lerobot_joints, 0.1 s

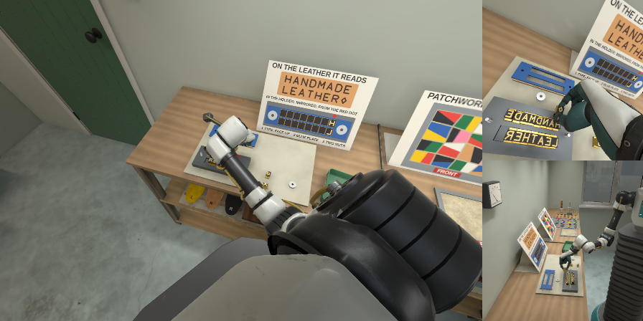R joints 10 9 93 -17 -82 71, 472 -356 90, 14 15 -98, 38 -92 -8, 5, tips 15 33 124, 16 60 125, 7 45 63, -10 43 56, -22 42 51. Torso joints 447. Base. Head -38 55. Camera 48 -49 739, 45 -36 -82, -62 -78 0
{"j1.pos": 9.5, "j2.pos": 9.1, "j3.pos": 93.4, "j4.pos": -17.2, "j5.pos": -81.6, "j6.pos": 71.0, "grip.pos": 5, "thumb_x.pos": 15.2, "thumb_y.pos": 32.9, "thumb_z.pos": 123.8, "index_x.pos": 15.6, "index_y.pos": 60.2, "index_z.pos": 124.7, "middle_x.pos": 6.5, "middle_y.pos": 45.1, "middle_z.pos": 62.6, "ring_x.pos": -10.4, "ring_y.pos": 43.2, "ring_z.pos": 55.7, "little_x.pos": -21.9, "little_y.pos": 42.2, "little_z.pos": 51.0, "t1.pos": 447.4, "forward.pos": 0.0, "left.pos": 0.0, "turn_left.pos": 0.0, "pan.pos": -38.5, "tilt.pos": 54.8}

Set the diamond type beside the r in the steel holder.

{"j1.pos": 12.7, "j2.pos": 3.1, "j3.pos": 90.6, "j4.pos": -19.9, "j5.pos": -79.9, "j6.pos": 66.0, "grip.pos": 0, "thumb_x.pos": 16.9, "thumb_y.pos": 51.4, "thumb_z.pos": 117.7, "index_x.pos": 18.5, "index_y.pos": 43.5, "index_z.pos": 118.1, "middle_x.pos": 6.4, "middle_y.pos": 44.6, "middle_z.pos": 62.9, "ring_x.pos": -10.3, "ring_y.pos": 42.8, "ring_z.pos": 55.8, "little_x.pos": -21.2, "little_y.pos": 41.7, "little_z.pos": 51.2, "t1.pos": 447.4, "forward.pos": 0.1, "left.pos": 0.1, "turn_left.pos": 0.0, "pan.pos": -38.5, "tilt.pos": 54.8}
